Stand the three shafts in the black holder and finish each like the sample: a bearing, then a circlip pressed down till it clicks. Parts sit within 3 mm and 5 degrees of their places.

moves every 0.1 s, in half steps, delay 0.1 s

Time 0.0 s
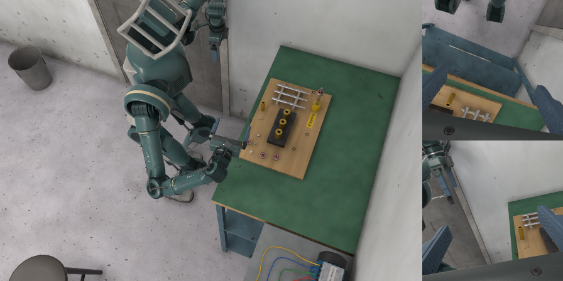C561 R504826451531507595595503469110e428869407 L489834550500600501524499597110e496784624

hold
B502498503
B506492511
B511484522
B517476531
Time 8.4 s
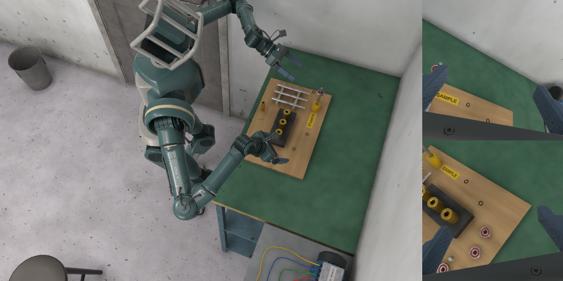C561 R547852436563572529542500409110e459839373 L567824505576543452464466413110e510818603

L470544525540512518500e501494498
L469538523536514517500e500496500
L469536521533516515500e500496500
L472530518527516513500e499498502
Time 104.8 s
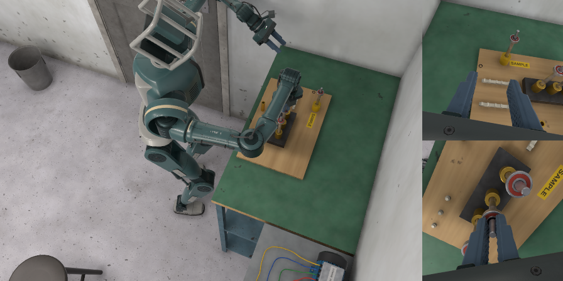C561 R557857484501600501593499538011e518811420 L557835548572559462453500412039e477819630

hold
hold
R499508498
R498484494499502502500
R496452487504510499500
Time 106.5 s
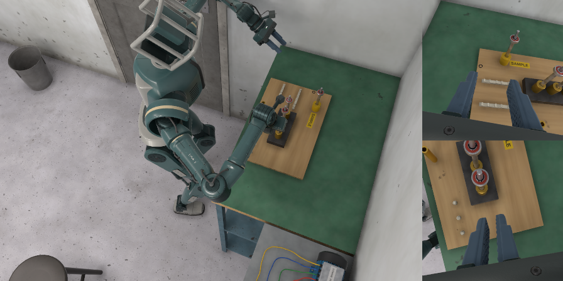C561 R544843453531591529588484454010e484812378 L557836548571559462453500412039e477819630

R476500436523544492500
R476504436521544492500
R476506436521544492500
R476508438520544490500
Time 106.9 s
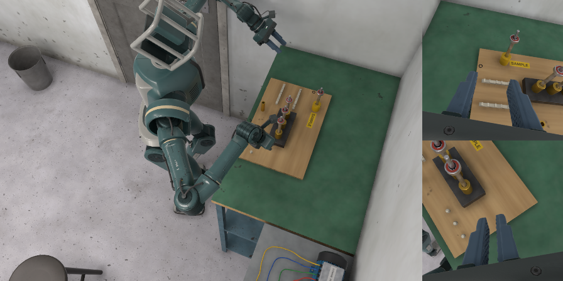C561 R539843439547583530566489426010e462814369 L557836548571559462453500412039e477819630

R477510442520540490500
R483508455515530494500
R489506470510520497500
R496504485506510498500
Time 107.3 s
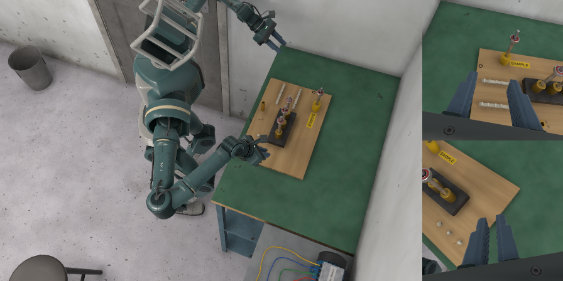C561 R534845426561575526541498409010e441812367 L557836548571559462453500412039e477819630

hold
hold
hold
B500500497
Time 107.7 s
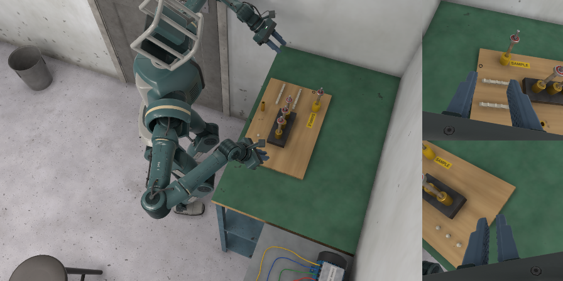C561 R533845424563574525537500407010e438812367 L557836548571559462453500412039e477819630

B500500488
B500499475
B501499461
B501499450
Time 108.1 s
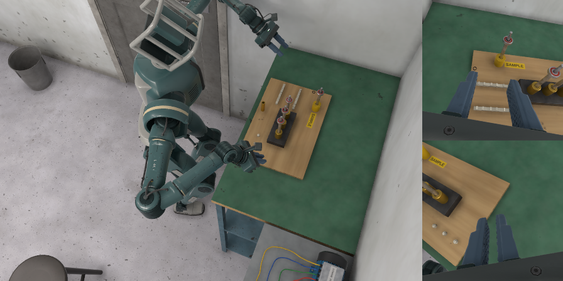C561 R529845419564574521532500405010e433812367 L559836542569559458448500414039e482819628

B501499441
B501499433
B501499427
B501498425
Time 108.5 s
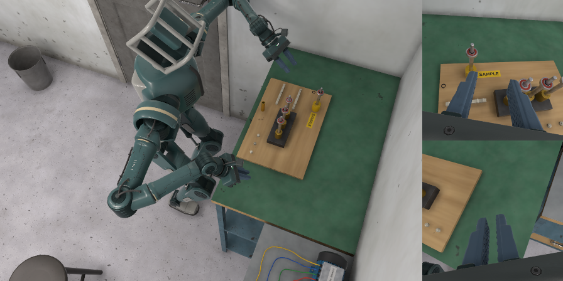C561 R513845402567574509514500401010e410812369 L565836517560559446433500425039e504819617

B501498425
B501499427
B501499431
B501499438
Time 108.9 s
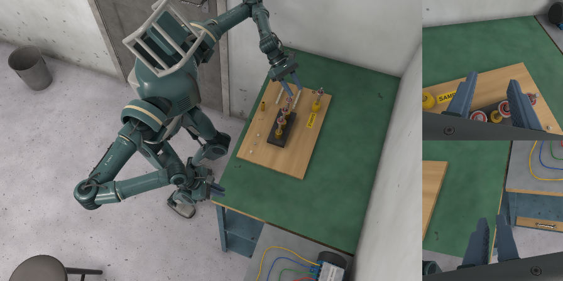C561 R489845386567574494492500400010e381812377 L565836486547559434418500442039e528819598

B501499447
B500499458
B500499470
B500500484
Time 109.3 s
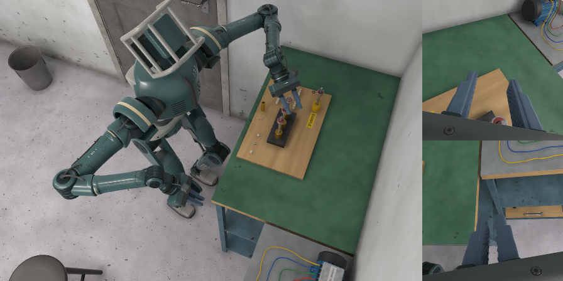C561 R471845379566574484477500403010e361812386 L562836466537559428411500455039e543819581

hold
hold
hold
hold
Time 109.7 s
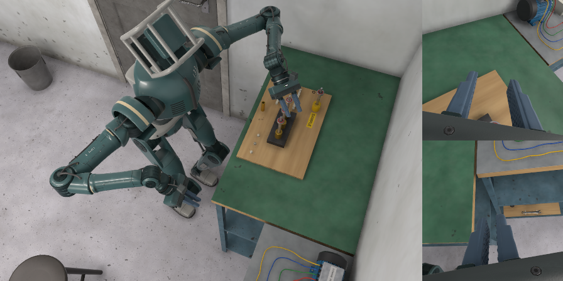C561 R469845379565574483475500403010e358812388 L561836465535559427410500456039e545819578

L509514518505496505471
L519530538510490512500
L529544558515484517500
L535554571520480519500
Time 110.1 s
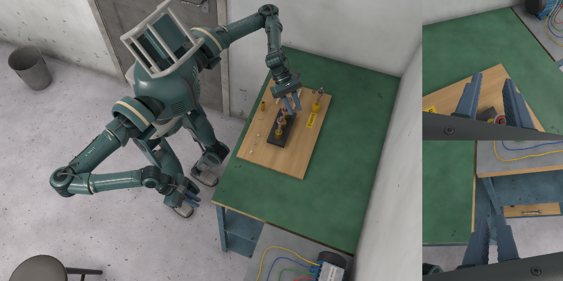C561 R469845378565574483475500403010e358812388 L564840470535564432412497452023e544819580

L537560581521478523500
L538562583522478525500
L538562583524478525500
L538562583523478523500
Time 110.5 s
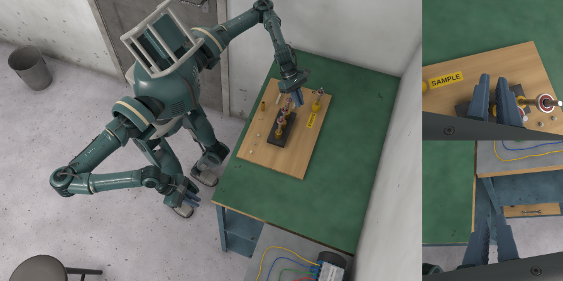C561 R469845378565574483475500403010e358812388 L572853487533579449422492438010e539818587

L536560583523478523500
L536560583523478523500
L536560583523478523500
L536560581524478525500
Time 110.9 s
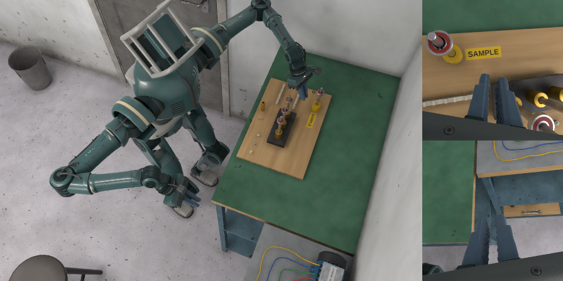C561 R469845378565574483475500403010e358812388 L580866505525592468435491425010e536817590

L536558581523476523500
L533556580521478523500
L533556580521478523500
L533556578522480521500
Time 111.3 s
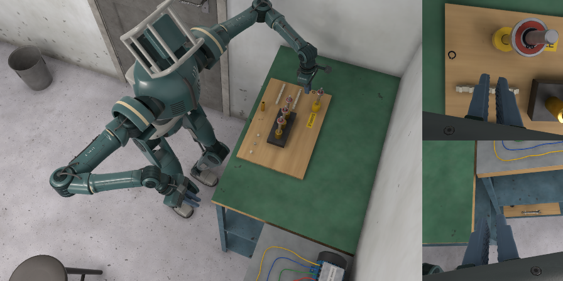C561 R469845378565574483475500403010e358812388 L588878522511599487450494414010e536819590

L526556563518484518500
L519556545512488513500
L508550523508492506500
L502540508e506504492
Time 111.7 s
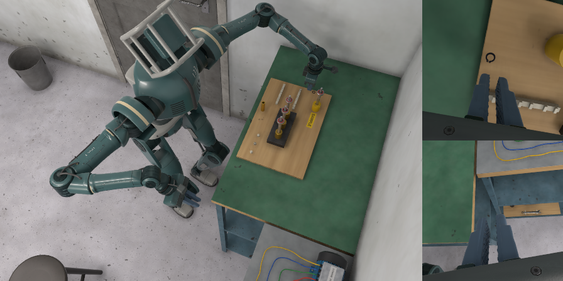C561 R469845378565574483475500403010e358812388 L593890535500600499460499408010e539822586

L500522500
hold
hold
hold
L503506503
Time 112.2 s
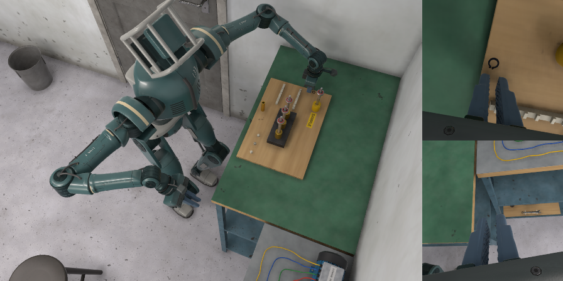C561 R469845378565574483475500403010e358812388 L593894535500600500461500408010e540823585

L505514505
L505516503
L502514499
hold
